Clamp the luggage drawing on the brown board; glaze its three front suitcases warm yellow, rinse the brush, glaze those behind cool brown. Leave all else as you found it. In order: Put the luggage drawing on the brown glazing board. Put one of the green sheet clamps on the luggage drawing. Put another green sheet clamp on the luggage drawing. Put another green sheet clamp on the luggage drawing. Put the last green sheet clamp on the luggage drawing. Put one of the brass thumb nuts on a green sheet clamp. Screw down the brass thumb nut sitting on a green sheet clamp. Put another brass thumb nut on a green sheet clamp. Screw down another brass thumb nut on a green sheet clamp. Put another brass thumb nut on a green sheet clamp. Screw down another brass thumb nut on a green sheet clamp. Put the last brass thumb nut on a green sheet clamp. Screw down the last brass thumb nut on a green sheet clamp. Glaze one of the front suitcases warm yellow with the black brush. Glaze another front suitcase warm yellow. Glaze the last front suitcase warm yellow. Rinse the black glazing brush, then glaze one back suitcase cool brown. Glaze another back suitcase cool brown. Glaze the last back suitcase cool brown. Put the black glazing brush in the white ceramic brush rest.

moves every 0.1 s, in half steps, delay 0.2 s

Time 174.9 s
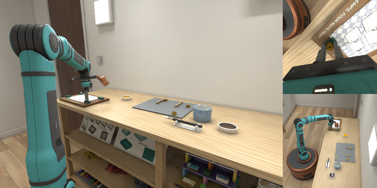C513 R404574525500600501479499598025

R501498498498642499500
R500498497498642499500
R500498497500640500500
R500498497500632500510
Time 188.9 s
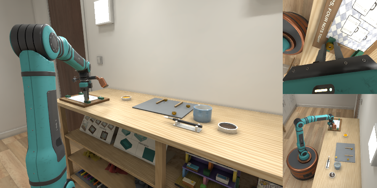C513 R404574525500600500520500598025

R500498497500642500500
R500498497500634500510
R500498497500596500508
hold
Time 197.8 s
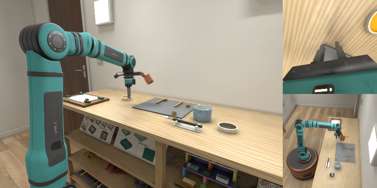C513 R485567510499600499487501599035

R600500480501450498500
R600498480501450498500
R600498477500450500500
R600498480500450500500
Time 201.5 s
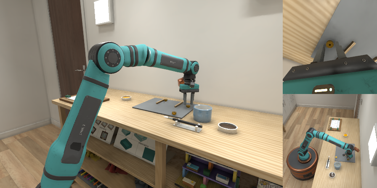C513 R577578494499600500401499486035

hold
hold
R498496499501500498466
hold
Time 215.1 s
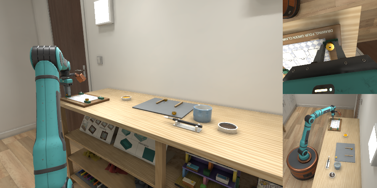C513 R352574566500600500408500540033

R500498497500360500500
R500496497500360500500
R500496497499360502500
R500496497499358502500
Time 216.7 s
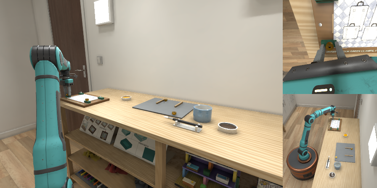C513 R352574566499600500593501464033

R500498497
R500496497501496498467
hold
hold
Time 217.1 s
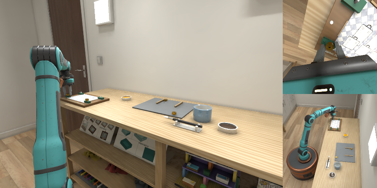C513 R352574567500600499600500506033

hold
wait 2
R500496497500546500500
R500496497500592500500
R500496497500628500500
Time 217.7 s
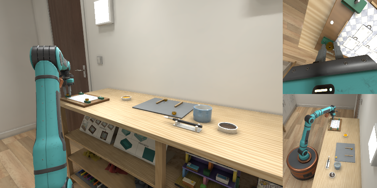C513 R352574567500600500600500506025

R500496497500638500500
R500496497500640500500
R500496497500640500500
R500496497500642500500
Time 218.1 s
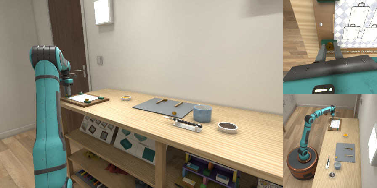C513 R351574567500600500580500440025

R500496497501642498500
R500496497501642498500
R500496497501640498500
R500496497500640500500
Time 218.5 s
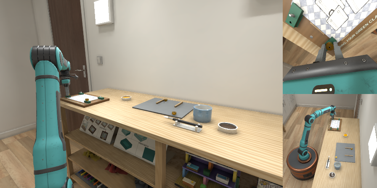C513 R351574567500600500510500400025

R500496497500640500500
R500496497501642498500
R500496497501642498500
R500496497501642498500
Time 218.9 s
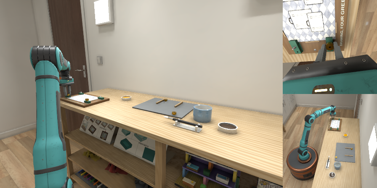C513 R351574567500600500434499425025

R500496497501640498500
R500496497501640498500
R500496497501640498500
R500496497501642498500
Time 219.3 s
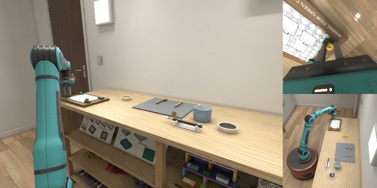C513 R352574567499600500400499498025

R500496497498642499500
R500496497498640499500
R500496497498640499500
R500496497498640499500
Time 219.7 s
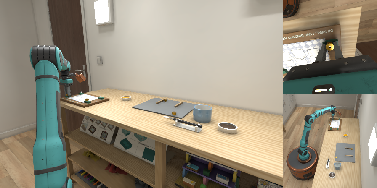C513 R352574567500600500430499572025

R500496497498642499500
R500496497498642499500
R500496497500642500500
R500496497500640500500
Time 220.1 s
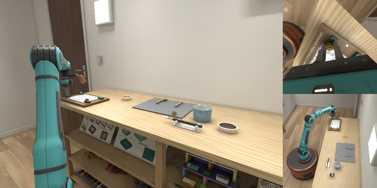C513 R352574567500600500505500600025

R500496497500632500510
R500496497500596500508
hold
hold
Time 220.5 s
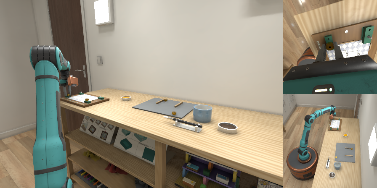C513 R352574567500600500575500566035

R500498497500496500500
R500498497500454500500
R500498497500410500500
R500496497500376500500
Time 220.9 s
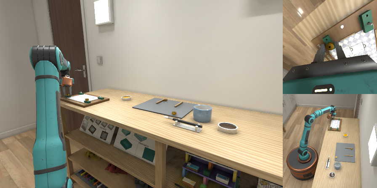C513 R352574567500600500583500556033

R500496497500364500500
R500496497500360500500
R500498497500358500500
R500498497500358500500
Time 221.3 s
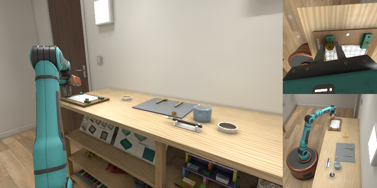C513 R352574567500600500537500593033

R500498497500358500500
R500496497502360501500
R500496497502360501500
R500496497502360501500
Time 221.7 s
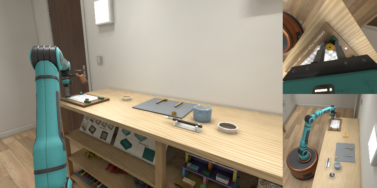C513 R352574567500600499457501590033

R500496497502358501500
R500498497500358500500
R500496497500360500500
R500496497500360500500
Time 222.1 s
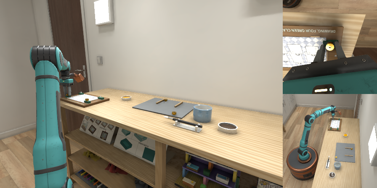C513 R352574567500600500402500520033

R500496497502360501500
R500498497502358501500
R501498498499358502500
R501498498499358502500
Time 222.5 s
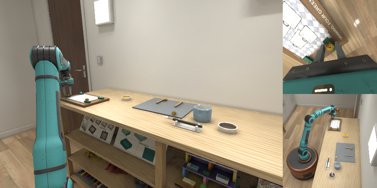C513 R352574566501600500413500451033

R500496500499360502500
R500496497500360500500
R500496497500360500500
R500498497500360500500
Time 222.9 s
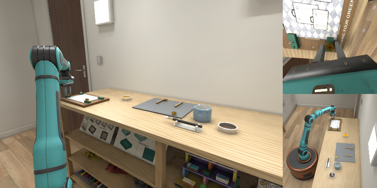C513 R352574567500600500487500401033

R500498497500360500500
R500496497500358500500
R500496497500358500500
R498496499498358499500
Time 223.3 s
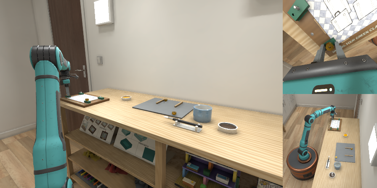C513 R352574567500600501564500423033

R498498499498368499500
R498498499498406499500
R500498497500450500500
R500496497500482500500
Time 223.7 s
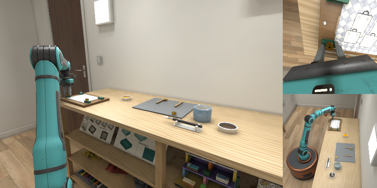C513 R352574567500600500599500484033

R500496497500496500467
R500496497
hold
hold
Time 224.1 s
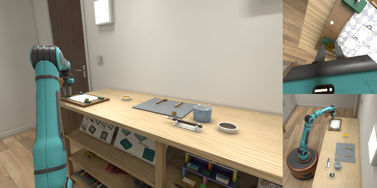C513 R352574567500600500600500506025

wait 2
R500496497500546500500
R500498497500592500500
R500498497500628500500
R500496497500638500500
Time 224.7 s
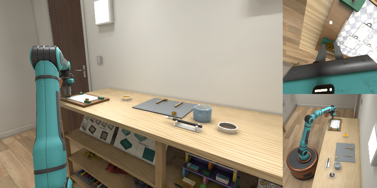C513 R352574567500600500599500485025

R500496497500640500500
R500498497500640500500
R500498497500640500500
R500498497500640500500
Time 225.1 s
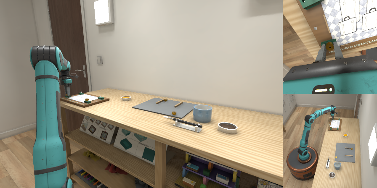C513 R352574567500600500557500418025

R500498497500642500500
R500496497500642500500
R500498497500642500500
R500498497500640500500
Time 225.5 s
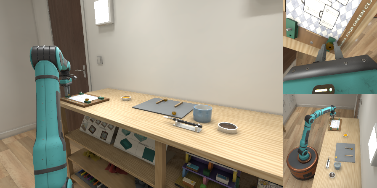C513 R352574567500600500479500402025

R500498497500640500500
R500498497500640500500
R500498497500642500500
R500496497500642500500
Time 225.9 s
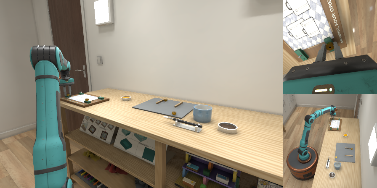C513 R352574567500600500420500440025

R500496497498640499500
R500498497498640499500
R500498497498640499500
R500498497501642498500
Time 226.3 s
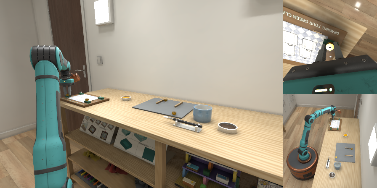C513 R352574567499600500404499528025

R500498497501642498500
R500496497498642499500
R500496497498640499500
R500498497498640499500
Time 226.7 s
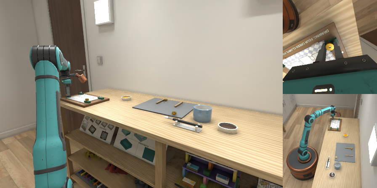C513 R351574567500600500455499590025

R500498497500640500500
R500498497500642500500
R500498497500642500500
R500496497500634500510
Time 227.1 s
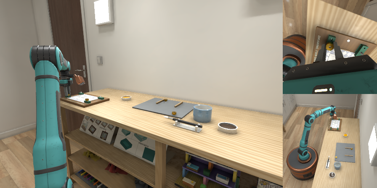C513 R351574567500600500535500594025

R500496497500594500508
R500496497500550500500
hold
R500498497500496500500
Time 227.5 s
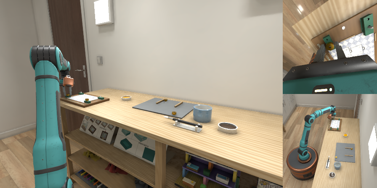C513 R351574567500600500581500558033

R500498497500456500500
R500498497500412500500
R500496497500378500500
R500496497500364500500
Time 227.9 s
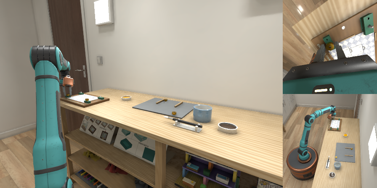C513 R351574567500600500570500571033

R500496497500360500500
R500498497500360500500
R500498497500360500500
R500496497500360500500
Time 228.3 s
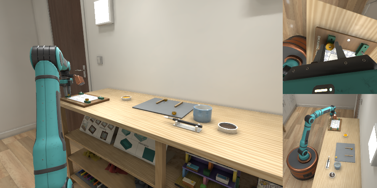C513 R352574567500600500508500600033

R500496497500360500500
R500496497502360501500
R500498497502362501500
R500496497502362501500
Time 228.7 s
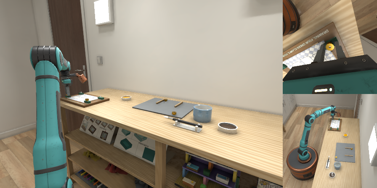C513 R351574567500600499426501567033

R500496497502362501500
R500496497502360501500
R501498498500360500500
R501498498500360500500
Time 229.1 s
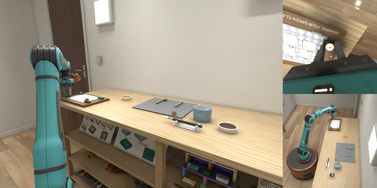C513 R351574567500600500400500492033

R500498497500360500500
R500496497500368500500
R500496497499406502500
R500496497499450502500
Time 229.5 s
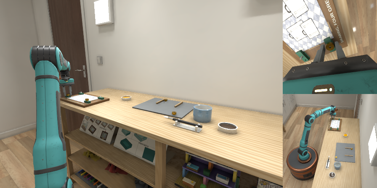C513 R352574567501600500437500423033

hold
R500496497500496500467
hold
hold
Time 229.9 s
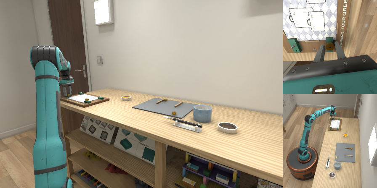C513 R352574567500600500456500410024

hold
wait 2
R500496497500546500500
R500498497500592500500
R500498497500628500500
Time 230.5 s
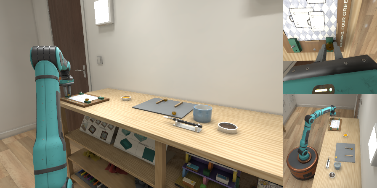C513 R352574567500600500455500411024

R500498497501638498500
R500498497501640498500
R500498497501640498500
R500498497501640498500
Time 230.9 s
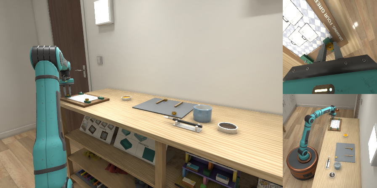C513 R352574566500600500404500471023

R500498497501642498500
R500498497501642498500
R501498498501642498500
R501496498500640497500
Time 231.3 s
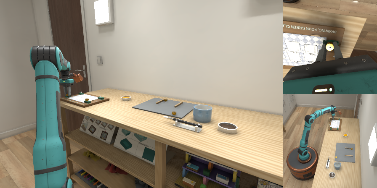C513 R351574567499600500414499550024

R501496498498640499500
R500496497498640499500
R500496497498642499500
R500496497498642499500
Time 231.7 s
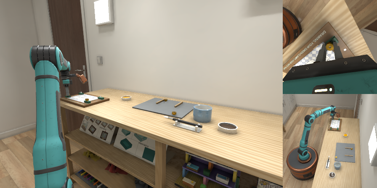C513 R351574567499600500468500595024

R500496497500644500500
R500496497500644500500
R500498497500636500500
R500498497500598500500
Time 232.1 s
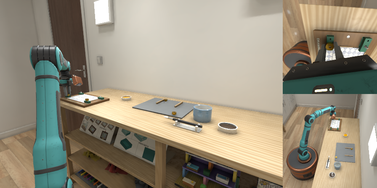C513 R352574567500600500556500583026

hold
hold
hold
hold
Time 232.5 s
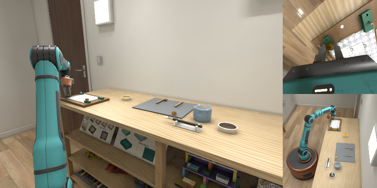C513 R352574567500600500585500553025

hold
R500496497500502500510
hold
hold
hold
